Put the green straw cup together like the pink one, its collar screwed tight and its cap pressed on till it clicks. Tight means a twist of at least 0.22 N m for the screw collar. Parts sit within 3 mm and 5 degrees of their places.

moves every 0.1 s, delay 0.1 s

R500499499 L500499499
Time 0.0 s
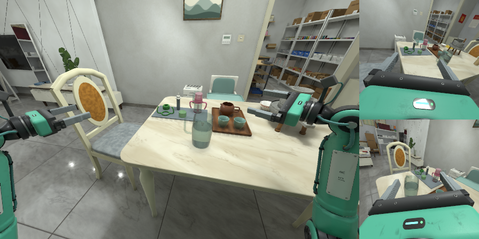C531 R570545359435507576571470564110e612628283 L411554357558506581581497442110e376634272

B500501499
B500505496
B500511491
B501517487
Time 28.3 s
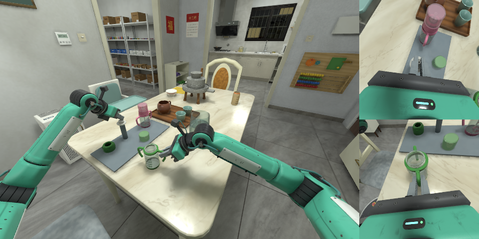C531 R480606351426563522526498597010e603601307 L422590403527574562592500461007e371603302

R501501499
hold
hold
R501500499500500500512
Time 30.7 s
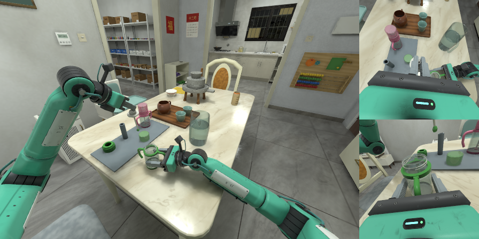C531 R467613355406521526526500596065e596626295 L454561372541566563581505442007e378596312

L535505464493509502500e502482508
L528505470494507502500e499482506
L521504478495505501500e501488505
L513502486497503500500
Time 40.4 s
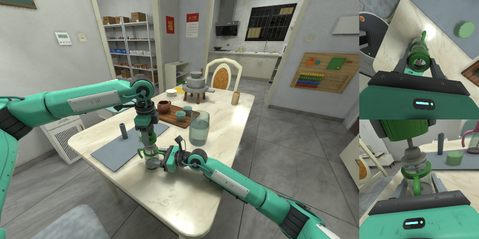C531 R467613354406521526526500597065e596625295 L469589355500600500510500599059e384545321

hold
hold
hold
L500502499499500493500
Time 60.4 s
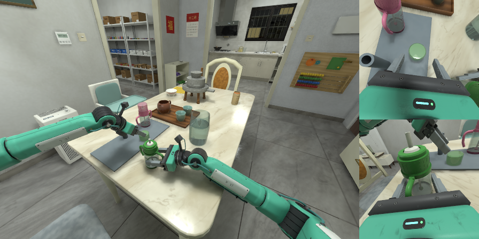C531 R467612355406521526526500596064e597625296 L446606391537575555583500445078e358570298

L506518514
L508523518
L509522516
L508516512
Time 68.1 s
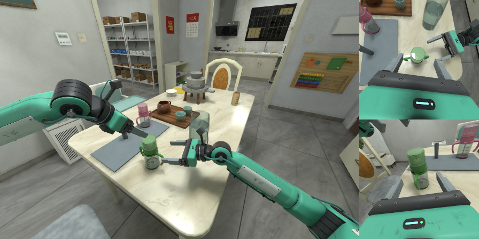C531 R487599349406521525526500597092e614618291 L463571349546575547572500431085e355559294

done
